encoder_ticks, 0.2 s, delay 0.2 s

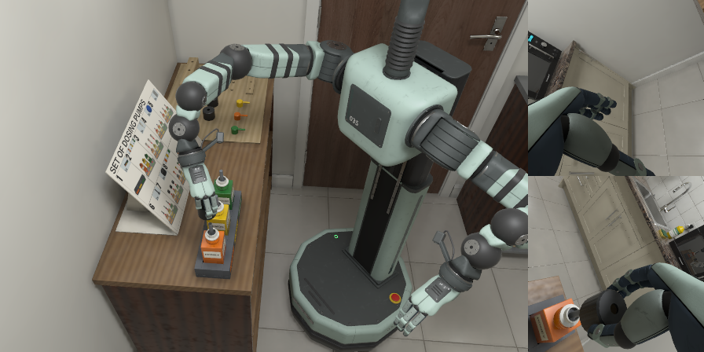R joints 102 20 89 59 66 -28 -119, 588 -49 249, 2 0 -100, 21 98 0, 41, tips 13 12 105, 20 65 106, 5 66 105, -8 34 52. L joints 128 113 76 133 80 8 -73, 341 420 192, 1 1 -100, -100 5 -1, 81, tips 13 10 103, 18 -89 104, 3 -89 105, -11 -90 102. Torso joints 777. Base. Camera 849 584 1067, -38 -57 -73, -83 56 0
3209,2273,3063,2723,2793,1725,697,41,13,12,105,20,65,106,5,66,105,-8,34,52,3504,3330,2917,3558,2957,2136,1213,81,13,10,103,18,-89,104,3,-89,105,-11,-90,102,777,0,0,2048

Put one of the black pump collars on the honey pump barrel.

3195,2237,3034,2680,2768,1701,666,26,13,16,105,20,63,106,5,65,105,-8,34,52,3504,3330,2918,3560,2957,2136,1214,81,13,10,103,18,-89,104,3,-89,105,-11,-90,102,777,0,0,2048
